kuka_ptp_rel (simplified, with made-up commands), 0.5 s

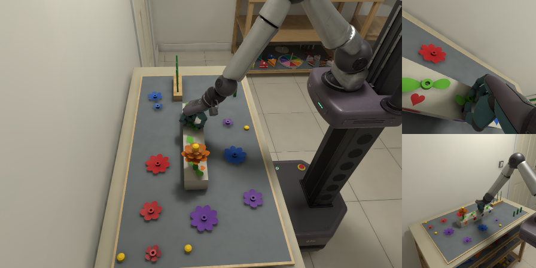R joints -1 50 7 100 70 -17 -57, 614 41 61, 0 0 -100, 97 -23 0, 5, tips 17 32 107, 18 60 108, 7 44 68, -10 41 61, -21 40 55. Torso joints 728. Base. Camera 646 812 819, -6 -69 -72, -100 6 2

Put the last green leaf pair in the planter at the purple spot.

GRIP(6.6)
SET_thumb({thumb_x -0.1, thumb_y -4.3, thumb_z 0.9})
SET_index({index_x -0.1, index_y 3.6, index_z 1.2})
